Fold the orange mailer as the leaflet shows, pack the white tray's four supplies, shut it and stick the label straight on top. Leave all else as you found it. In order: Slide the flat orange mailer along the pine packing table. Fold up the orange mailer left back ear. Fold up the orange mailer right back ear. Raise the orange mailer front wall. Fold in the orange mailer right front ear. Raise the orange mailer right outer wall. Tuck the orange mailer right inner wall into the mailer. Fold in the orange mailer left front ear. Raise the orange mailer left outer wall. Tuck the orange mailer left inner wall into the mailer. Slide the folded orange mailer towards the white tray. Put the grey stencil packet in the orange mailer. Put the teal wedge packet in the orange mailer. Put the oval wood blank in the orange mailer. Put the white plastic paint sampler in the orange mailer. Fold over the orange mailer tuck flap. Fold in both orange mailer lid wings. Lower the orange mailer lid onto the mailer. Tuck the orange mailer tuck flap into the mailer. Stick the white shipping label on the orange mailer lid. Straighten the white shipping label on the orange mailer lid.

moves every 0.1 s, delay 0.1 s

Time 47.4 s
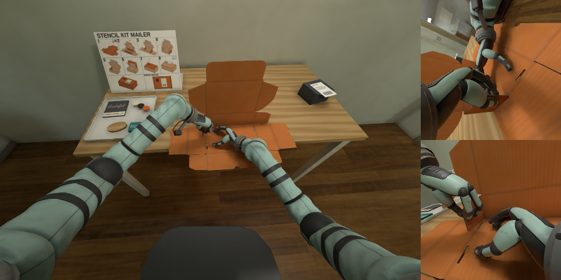C554 R505634352416553510506490599059t513505605i518576605m503577606e574617260 L493627357496597522400498494000t507473605i518465597m504461594e427593293 E500546

Rt492498499m494501500 L500509511497499507500
L499509512498498507500
Rt492497499m494500500 L499507510
Rt492497499
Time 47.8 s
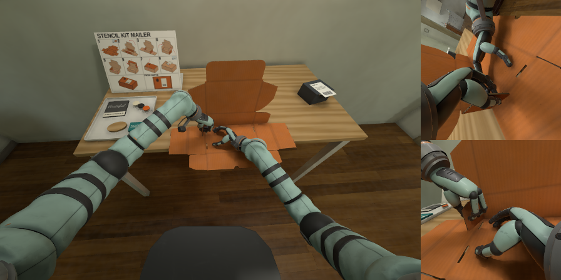C554 R505634352416553510506490599059t513505604i518576605m503578605e574617260 L493629359487597520401489492000t512475606i518466596m504462593e431590296 E500546

Rt492496499m494499500 L498505505500500501500
hold
hold
Rt492495499m494498501 L499506502500499502500
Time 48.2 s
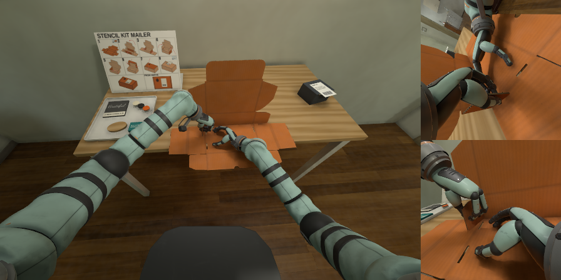C554 R505634352416553510506490599059t513505604i518576605m503577605e574617260 L493629359486597520401488492000t512475606i518466596m504462593e431590296 E500546

L500508500499499505500
L501510500498498506500
R504508500 L501509502497498506500
R516499499t492495498m495499500 L499507503498499504500
